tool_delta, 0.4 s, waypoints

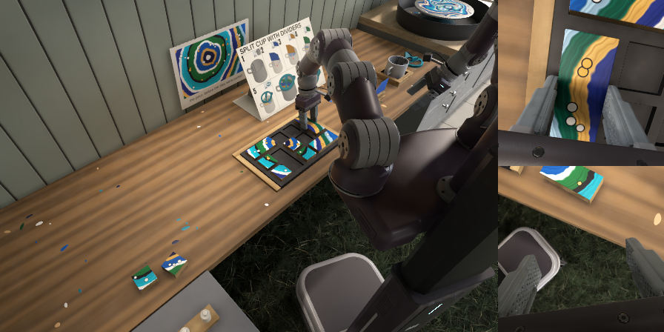R 600 697 965, -49 86 11, 25 1 97, 94. L 230 809 969, 14 98 -15, -74 0 -67, 50. Base. Camera 844, -1 74 67, 100 1 0

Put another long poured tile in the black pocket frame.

R500500500500500500500 L500500500500500500515 B500500500
